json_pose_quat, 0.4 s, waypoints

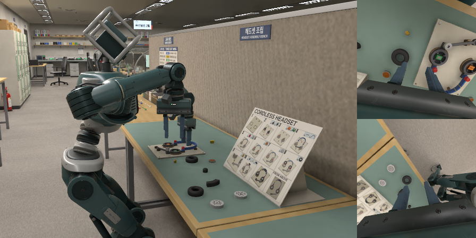R 198 -452 239, 0 0 -100, -94 35 0, 39. L 390 -30 82, -1 0 -100, -9 100 0, 49. Base. Camera -121 -1472 517, 30 93 -21, 95 -31 0
{"right": {"position": [0.198, -0.452, 0.239], "rotation": [0.001, -0.571, 0.821, 0.000], "gripper": 0.039}, "left": {"position": [0.390, -0.030, 0.082], "rotation": [0.003, 0.045, -0.999, 0.000], "gripper": 0.049}, "base": [0.000, 0.000, 0.000]}

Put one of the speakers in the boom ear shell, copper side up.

{"left": {"position": [0.457, -0.093, 0.080], "rotation": [0.003, 0.335, -0.942, 0.005]}}
